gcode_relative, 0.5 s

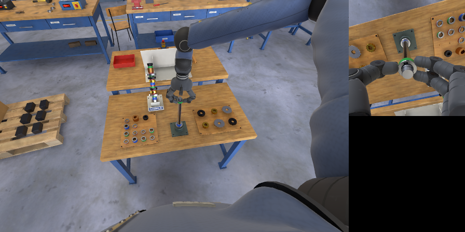R 709 -160 294, 3 2 -100, 32 95 3, 26, tips 0 -26 158, 15 22 160, -15 23 160. Base. Head -11 52. Camera 132 -20 930, 60 -11 -80, -18 -98 0

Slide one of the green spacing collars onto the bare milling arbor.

G91 G1 X-0.5 Y0.6 Z-38.0 A0.2 B-18.7 C-0.1 S10.6
